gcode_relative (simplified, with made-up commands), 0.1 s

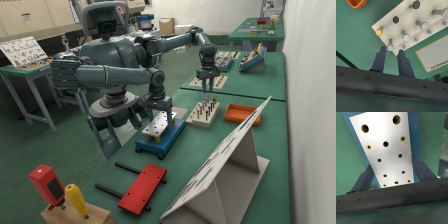R 390 1 94, 0 -1 -100, -92 -38 0, 80. L 373 346 116, 1 0 -100, -42 -91 0, 26. Base. Camera 963 -400 565, -67 53 -52, 65 75 -9

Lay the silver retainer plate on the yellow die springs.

T1 G91 G1 X0.0 Y0.0 Z0.0 A0.0 B0.0 C0.0 S91.7
T2 G91 G1 X0.8 Y2.1 Z-5.0
